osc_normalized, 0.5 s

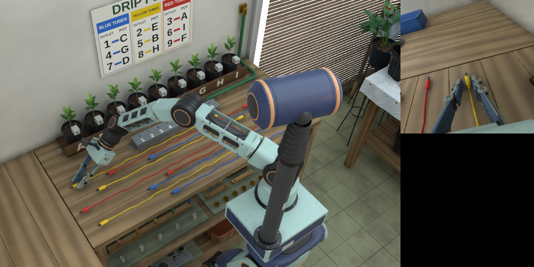R 588 498 25, 0 70 -71, 100 1 1, 26. Base. Camera -536 780 1486, 54 -41 -73, -58 -82 4

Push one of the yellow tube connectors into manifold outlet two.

[-0.003, -0.001, -0.035, 0.000, -0.009, 0.001, 1.00, 0.000, 0.000, 0.000]
